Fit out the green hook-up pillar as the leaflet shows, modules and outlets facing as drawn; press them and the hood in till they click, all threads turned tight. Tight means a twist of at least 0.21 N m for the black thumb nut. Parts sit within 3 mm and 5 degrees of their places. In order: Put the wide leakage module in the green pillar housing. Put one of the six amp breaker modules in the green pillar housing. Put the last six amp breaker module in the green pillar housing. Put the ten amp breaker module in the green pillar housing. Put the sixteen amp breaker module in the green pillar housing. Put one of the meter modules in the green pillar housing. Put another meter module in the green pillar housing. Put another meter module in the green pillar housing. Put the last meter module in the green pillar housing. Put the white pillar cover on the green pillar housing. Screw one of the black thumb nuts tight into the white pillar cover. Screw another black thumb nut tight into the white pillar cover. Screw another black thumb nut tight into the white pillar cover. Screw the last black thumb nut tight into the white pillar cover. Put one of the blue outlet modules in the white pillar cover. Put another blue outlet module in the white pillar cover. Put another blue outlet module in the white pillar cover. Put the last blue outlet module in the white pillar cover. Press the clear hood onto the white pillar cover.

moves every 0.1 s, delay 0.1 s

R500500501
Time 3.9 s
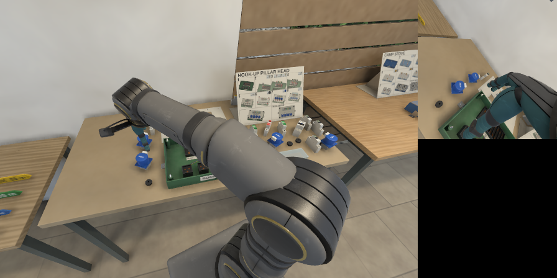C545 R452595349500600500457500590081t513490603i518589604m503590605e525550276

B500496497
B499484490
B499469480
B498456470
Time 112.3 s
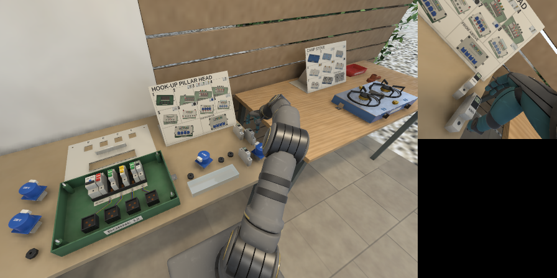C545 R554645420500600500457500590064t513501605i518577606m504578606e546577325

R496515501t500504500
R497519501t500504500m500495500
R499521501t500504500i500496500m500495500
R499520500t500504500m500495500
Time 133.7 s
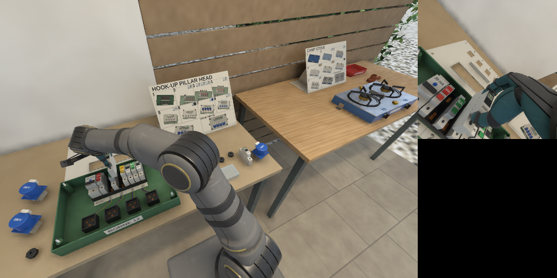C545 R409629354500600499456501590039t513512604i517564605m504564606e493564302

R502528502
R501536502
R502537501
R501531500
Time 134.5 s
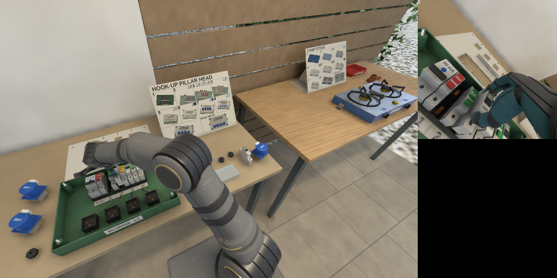C545 R409645354501600499454502589039t513512604i517564605m504564606e489567304

hold
hold
hold
hold
R500501500501501501500
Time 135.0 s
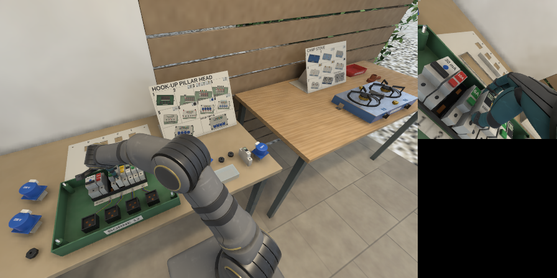C545 R409646354501600499454502589039t513512604i517564605m504564606e489568304

R500503500
R500505500501501501500
R501507500
R501507501
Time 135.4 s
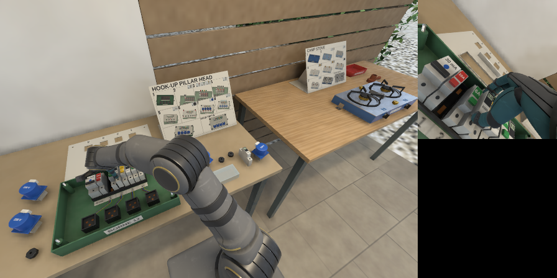C545 R409648354500600500455501589039t513512604i517564605m504564606e489568303

R501507501
R501507501
R501509501
R501510501
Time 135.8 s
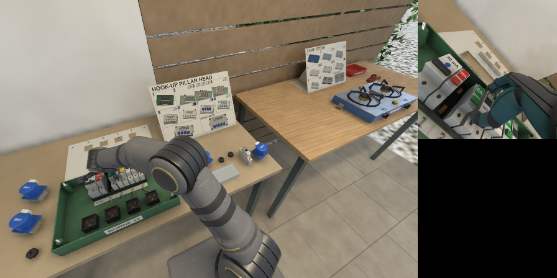C545 R408649354500600500455500589039t513512604i517564605m504564605e488568303

R501511500
R501512500
R501513500
R501513501
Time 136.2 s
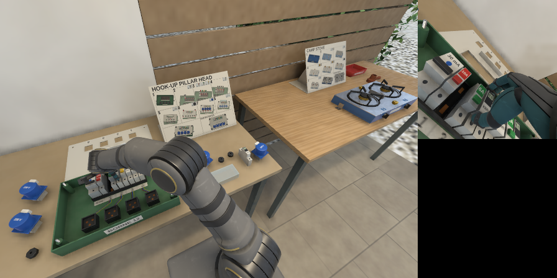C545 R408651354499600500455500589039t513512604i517563605m504564605e487569304

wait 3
R501505501
R501501501
R501498501
R501496500
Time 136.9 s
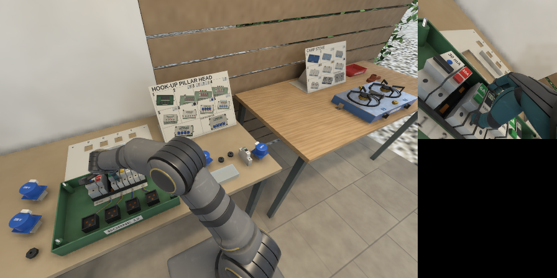C545 R408651354500600500455500589039t512511604i517563605m504564605e487569304

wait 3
R501499501t501518497i500489498m500494498
Rt500506500i500496500m500498500
Rt500499500i500501500m500501500
Rt500499500i500501500
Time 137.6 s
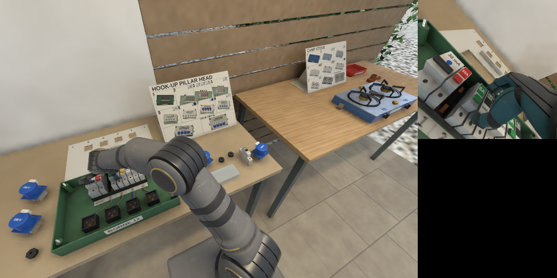C545 R409651354500600500455500589041t512510605i518564606m503564606e487569303

R501496500t500499500i500502500m500502500
R501491500t500498500i500502500m500503500
R501481500t500495500i500506500m500506500
R501474500t500493500i500509500m500509500
R501477501t500496500
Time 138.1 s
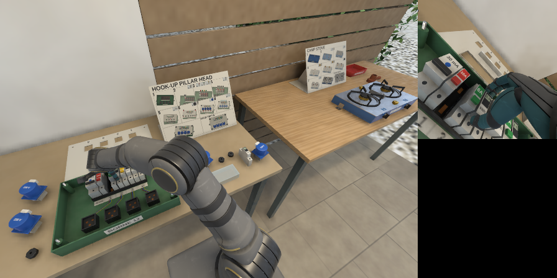C545 R409648354500600500455500589047t513508605i518567606m503568606e488568303

hold
hold
hold
hold
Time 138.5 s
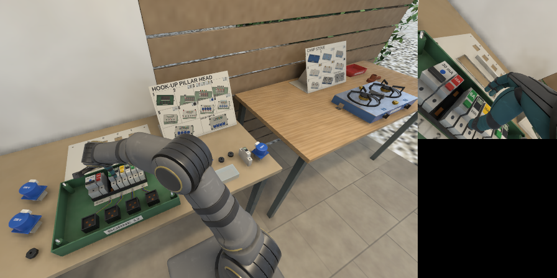C545 R409643354500600500455500589059t512504605i518575606m503575606e490567303

hold
R506491501t500497500i500503500m500503500
R514483503
R533483508
R552489512
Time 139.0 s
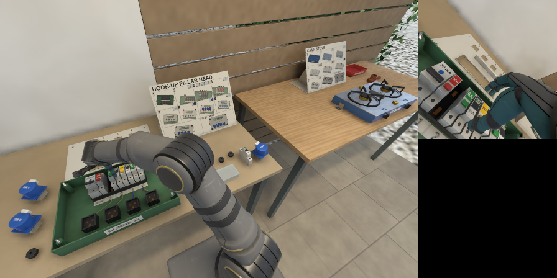C545 R410641354500600500455500590063t512502605i518577606m503577606e491565302

R567495515
R573498516
R575499517500501500500
R575500517
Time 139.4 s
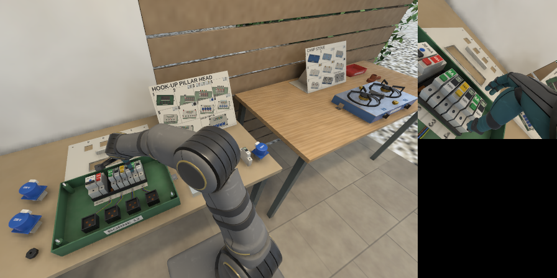C545 R428638359499600500455500589064t512501605i518578606m503578606e503558298

R575500517
R575500516
R575500516
R575500517
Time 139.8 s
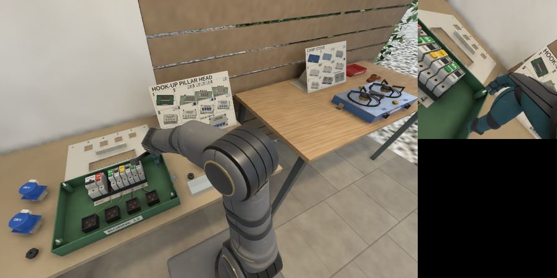C545 R451638364499600500456500590064t512501605i518578606m503578606e514553293

R576500517
R576500517
R575499517
R575499517
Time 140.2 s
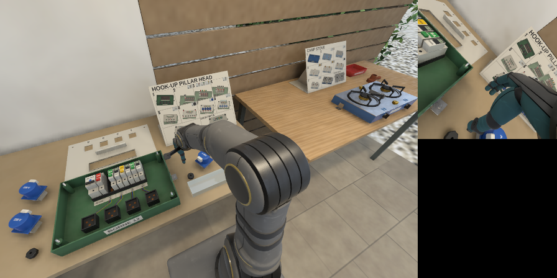C545 R475638369499600500456500590064t512501605i518578606m503578606e520551287

R575499517
R575500517
R575500517
R575500517500501499500
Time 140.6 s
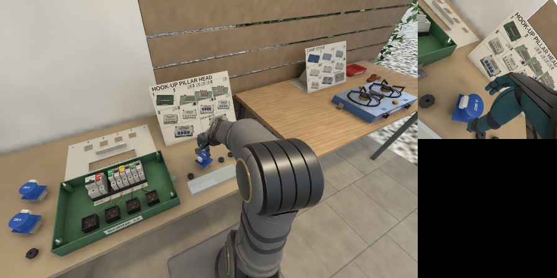C545 R502638376499600500456500590064t512501605i518578606m503578606e524551287

R575500517
R575500517
R575503517
R572507516
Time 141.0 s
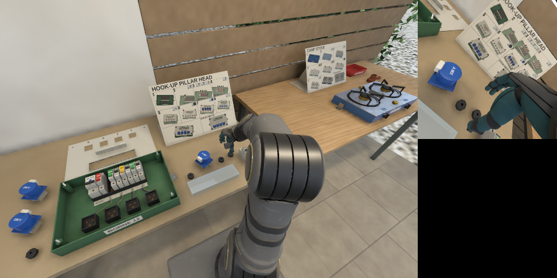C545 R522638380500600499457500590064t512501605i518578606m503578606e527552291

R556514512e521509525
R537520508
R519517504
R508511502
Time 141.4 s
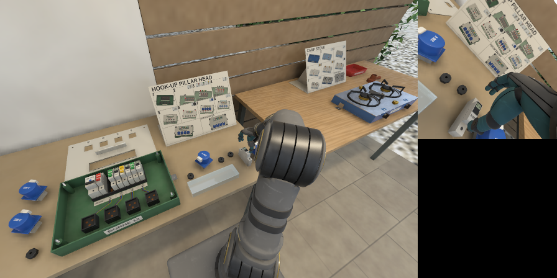C545 R542642385500600499457500590064t512501605i518578606m503578606e532555299

hold
hold
hold
hold
hold
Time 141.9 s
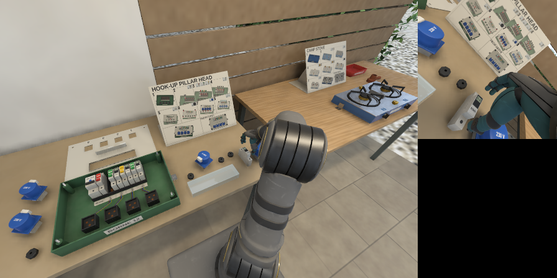C545 R544644385500600500457500590064t512501605i518578606m503578606e534556301

R499500500
hold
hold
R499500501
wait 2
R498504503501499500500t500505500i500496500m500495500
R497509505
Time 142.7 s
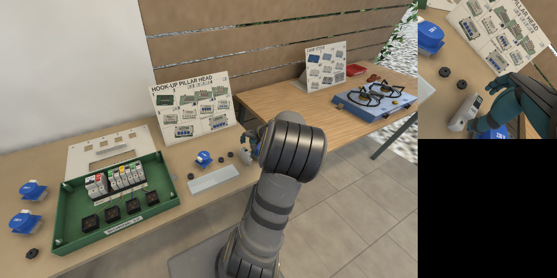C545 R543645385500600500457500590064t512501605i518577606m503578606e534556301

R497515505
R499520504t500504500i500496500m500495500
R500522502t500504500i500496500m500495500
R500520501t500504500m500495500
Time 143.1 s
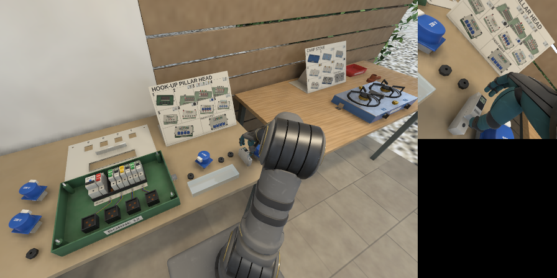C545 R543649386500600500456500590053t513506605i518572606m503572606e535557304

R499514500t500504500i500496500m500495500
Rt500504500i500496500m500494500
Rt500504500i500496500m500494500
R500501500t500499500i500495500m500494500
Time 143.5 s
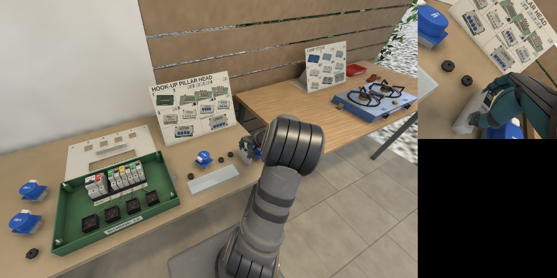C545 R543654386500600501456500590044t512510605i518568606m503566606e537558306

Ri500495500m500499500
Ri500494500m500500499
Ri500494500
Rt501509500i500495499m500495499
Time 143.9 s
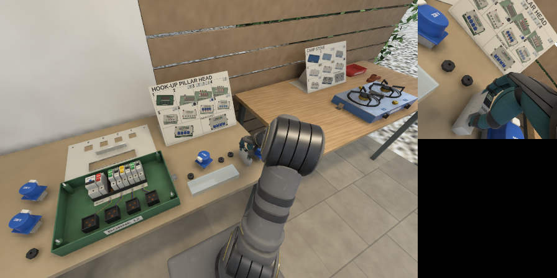C545 R543654386500600501456500590043t512508605i518563606m503564606e537558306

Rt501518498i500491498m500493499
Rt502525496i500487497m500491498
Ri499487497
Rt502524495i499485496m500491497
hold
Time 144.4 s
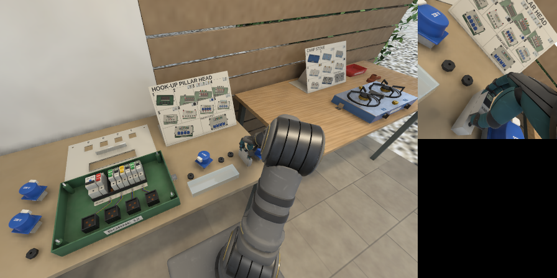C545 R543654386500600501456500590040t513510605i518562606m503562605e537558306

Rm501491498
R500498500
R500486501
R500471501
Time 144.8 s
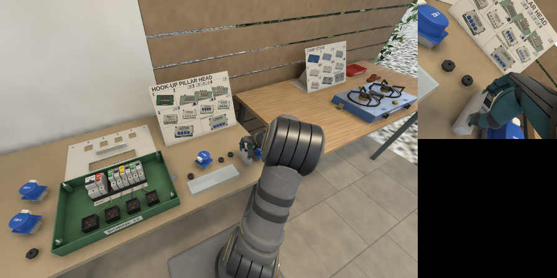C545 R543654386500600501456500590039t513510604i517562605m504562605e537558306

R499452501
R495440499
R480440495
R463449490
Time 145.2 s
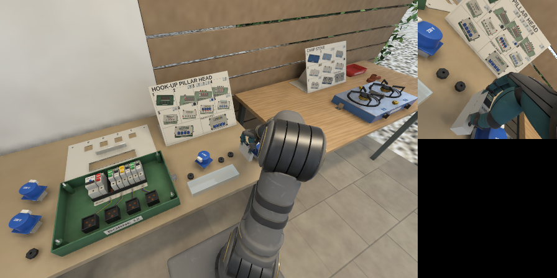C545 R542642387500600501456499590039t513510604i517562605m504562605e533555301

R446464485
R436478483
R430488481
R428495481499499501500
